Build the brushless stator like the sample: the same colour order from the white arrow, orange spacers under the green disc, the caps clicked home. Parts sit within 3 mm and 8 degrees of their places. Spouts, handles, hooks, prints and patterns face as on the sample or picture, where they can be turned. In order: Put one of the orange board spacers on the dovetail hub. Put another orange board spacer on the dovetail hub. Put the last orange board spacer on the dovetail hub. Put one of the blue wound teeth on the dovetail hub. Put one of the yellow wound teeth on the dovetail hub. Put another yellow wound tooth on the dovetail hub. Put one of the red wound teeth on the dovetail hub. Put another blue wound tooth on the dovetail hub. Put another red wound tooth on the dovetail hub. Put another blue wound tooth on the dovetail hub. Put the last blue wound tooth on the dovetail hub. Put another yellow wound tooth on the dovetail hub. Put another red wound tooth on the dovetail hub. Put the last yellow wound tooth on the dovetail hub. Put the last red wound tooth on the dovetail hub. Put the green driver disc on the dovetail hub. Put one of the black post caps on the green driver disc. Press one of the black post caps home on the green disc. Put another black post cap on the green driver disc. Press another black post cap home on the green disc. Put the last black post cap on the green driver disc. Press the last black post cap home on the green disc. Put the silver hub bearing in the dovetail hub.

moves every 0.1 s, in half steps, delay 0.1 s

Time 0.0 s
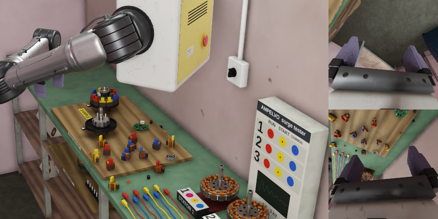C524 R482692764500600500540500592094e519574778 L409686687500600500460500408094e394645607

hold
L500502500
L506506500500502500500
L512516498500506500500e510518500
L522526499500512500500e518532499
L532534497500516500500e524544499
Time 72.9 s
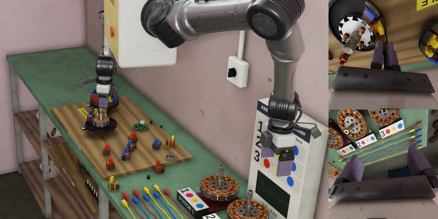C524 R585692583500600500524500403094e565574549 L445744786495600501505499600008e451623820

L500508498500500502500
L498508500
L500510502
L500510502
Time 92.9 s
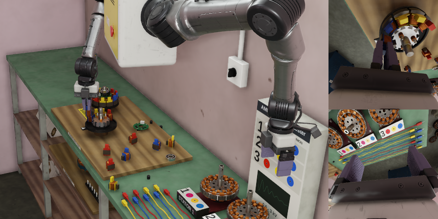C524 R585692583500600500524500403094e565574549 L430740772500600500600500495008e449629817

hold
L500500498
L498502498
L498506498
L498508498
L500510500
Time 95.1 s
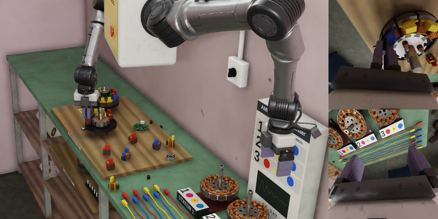C524 R585692583500600500524500403094e565574549 L430749772501600500600499495008e447636814

L502502500
L502500500
hold
L500500500
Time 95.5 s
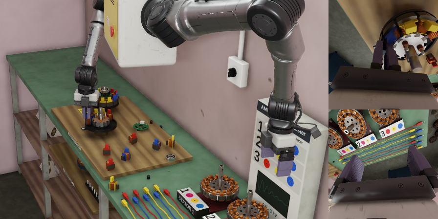C524 R585692583500600500524500403094e565574549 L430749772500600500600500495008e448636814

hold
hold
L500500500500500500510
L500500500500500500507
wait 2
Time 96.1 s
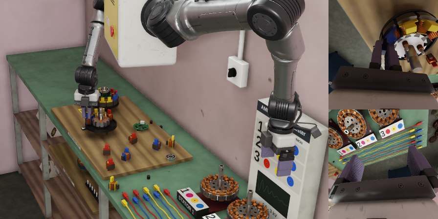C524 R585692583500600500524500403094e565574549 L430749772500600500600500495018e448636814

L500484500
L500454500
L506430500500504500500
L516424495500508500500
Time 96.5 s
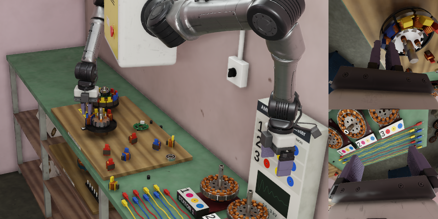C524 R585692583500600500524500403094e565574549 L430740771500600500600500494015e449629817

L535442485500514500500
L557472474500524500500
L575494467500532500508
L583502463500536500500
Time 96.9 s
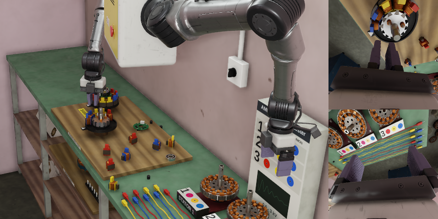C524 R585692583500600500524500403094e565574549 L441733767500600500598500478015e452625819

L587508463500538500500
L587518463500538500500
L587532463498536500500e526558489
L587550463498536500500
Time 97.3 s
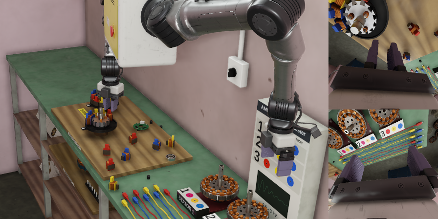C524 R585692583500600500524500403094e565574549 L460737759499600500588500452023e455634818

L585560465500536498500
L577564465500536500500
L565556473500528500500
L547540484500518500500
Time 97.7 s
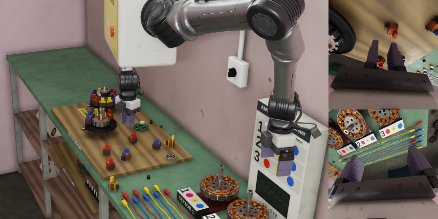C524 R585692583500600500524500403094e565574549 L477749752500600500573500432023e463650812

L522522491500510500500
L508510496
L500502500
hold
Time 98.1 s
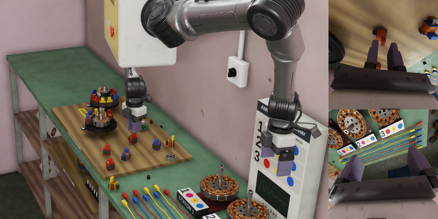C524 R585692583500600500524500403094e565574549 L480753750500600500570500429023e465653811

hold
hold
L500514498
L498528498
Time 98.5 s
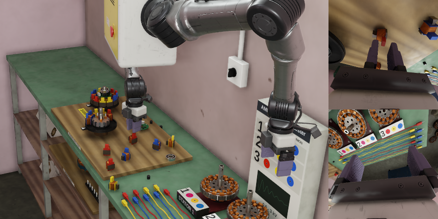C524 R585692583500600500524500403094e565574549 L480753751500600500570500429023e465654810

L498534498
L500530498
L500518500
hold
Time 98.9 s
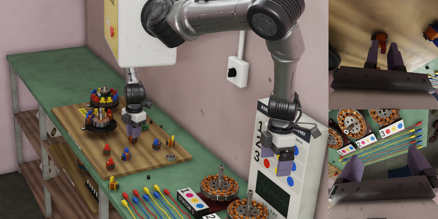C524 R585692583500600500524500403094e565574549 L480760750500600500570500429023e466657808

hold
L500500498500500500478
hold
L500500500
hold
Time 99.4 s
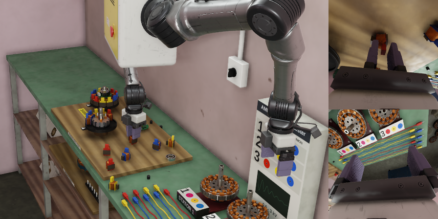C524 R585692583500600500524500403094e565574549 L479760750500600500570500429023e466657808

hold
hold
hold
hold
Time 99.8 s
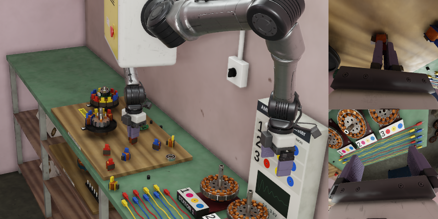C524 R585692583500600500524500403094e565574549 L479760750500600500570500429008e466657808

L500498500
L500488500
L500474500
L498456504500496500500
L494440510500490500500
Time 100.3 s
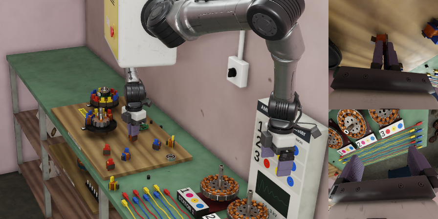C524 R585692583500600500524500403094e565574549 L479754750500600500571500430008e465654810

L487432516500482500500
L483430521500472500500
L479432525500466500500
L479436527500464500500
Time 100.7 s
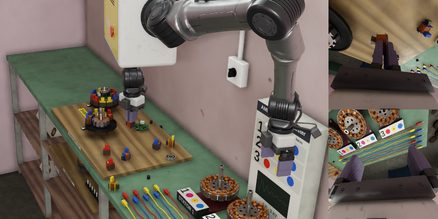C524 R585692583500600500524500403094e565574549 L476739754500600500583500444008e461642816

L477450527500464500500
L479466527500464500500
L477484527500464500500
L477496527500464500500
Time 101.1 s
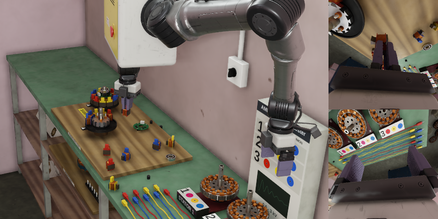C524 R585692583500600500524500403094e565574549 L471731760500600500595500469008e458630820

L477500527500464500500
L479500527500466500500
L479500527500466500500
L477500527502464500500
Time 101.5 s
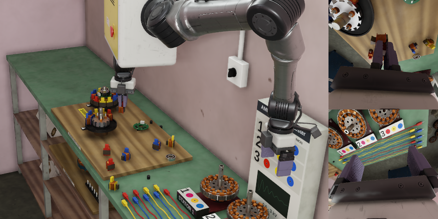C524 R585692583500600500524500403094e565574549 L466731766500600500600500495008e457625821

L477500527502464500500
L477500527500464500500
L479500529500464500500
L479502527500464500500
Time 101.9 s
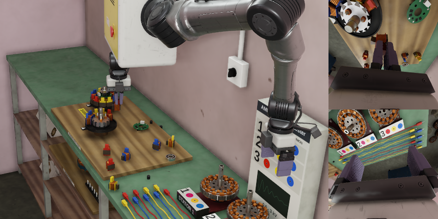C524 R585692583500600500524500403094e565574549 L462732772500600500598500522008e456621822

L479514525500466500500
L479530523500468500500
L485538515500476500500
L492536510500486500500
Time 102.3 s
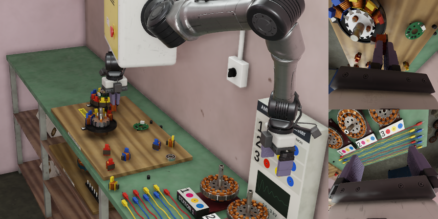C524 R585692583500600500524500403094e565574549 L458737777500600500590500543008e455622821

L498522506
hold
hold
hold
hold
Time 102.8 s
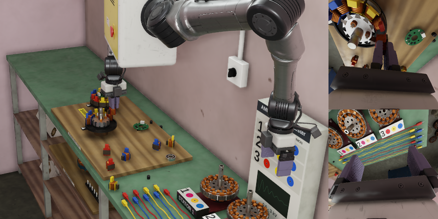C524 R585692583500600500524500403094e565574549 L457740778500600500589500545008e455624821

L500502498
L500504496498498502500
L500508498
L500508500
L500510500
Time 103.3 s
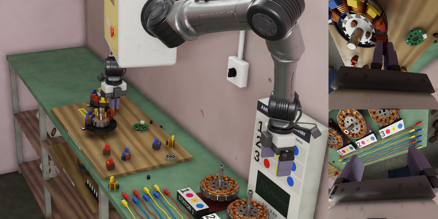C524 R585692583500600500524500403094e565574549 L457741777499600499589501546008e455625820

L500510498
L500510500
L500510500
L500510500
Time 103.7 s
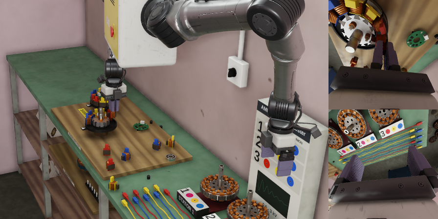C524 R585692583500600500524500403094e565574549 L457744777499600499589501546008e455627820

L500510500
L500510500
L500510500
L500510500
